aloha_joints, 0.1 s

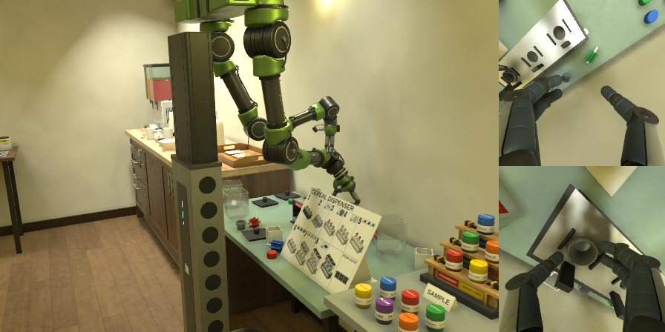R joints -26 4 78 -39 -71 -98, 487 -92 881, 1 2 -100, -70 72 1, 55, tips 0 -36 145, 12 36 147, -12 35 147. L joints -12 18 91 -34 -87 -124, 607 176 1070, 0 0 -100, 66 75 0, 57, tips 0 38 146, 12 -37 147, -12 -37 147. Torso joints 824. Base. Camera -621 -1592 1494, 40 89 -22, 91 -42 -4
[-0.201, 0.311, 1.585, -0.592, -1.511, -2.173, 0.45, 0.000, 0.038, 0.146, 0.012, -0.037, 0.147, -0.012, -0.037, 0.147, -0.459, 0.062, 1.358, -0.688, -1.237, -1.703, 0.43, 0.000, -0.036, 0.145, 0.012, 0.036, 0.147, -0.012, 0.035, 0.147, 0.824, 0.000, 0.000, 0.000]

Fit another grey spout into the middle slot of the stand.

[-0.201, 0.311, 1.586, -0.592, -1.511, -2.173, 0.46, 0.000, 0.037, 0.146, 0.012, -0.037, 0.147, -0.012, -0.037, 0.147, -0.438, 0.033, 1.466, -0.668, -1.293, -1.733, 0.43, 0.000, -0.036, 0.146, 0.012, 0.035, 0.147, -0.012, 0.036, 0.147, 0.824, 0.000, 0.000, 0.000]
